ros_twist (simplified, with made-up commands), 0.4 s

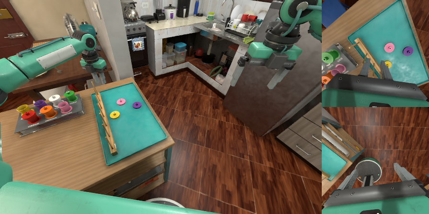R 522 -248 325, 0 0 -100, 0 -100 0, 110. L 672 415 169, -1 0 -100, -13 -99 0, 30. Base. Camera 135 11 577, 68 9 -72, 13 -99 0

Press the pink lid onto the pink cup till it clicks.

right_twist: {linear: {x: 0.000, y: 0.000, z: 0.000}, angular: {x: 0.00, y: 0.00, z: 0.00}}
right_gripper: {position: 0.110}
left_twist: {linear: {x: 0.023, y: -0.151, z: -0.150}, angular: {x: 0.01, y: 0.00, z: 0.00}}
left_gripper: {position: 0.030}
cmd_vel: {linear: {x: 0.000, y: 0.000}, angular: {z: 0.000}}
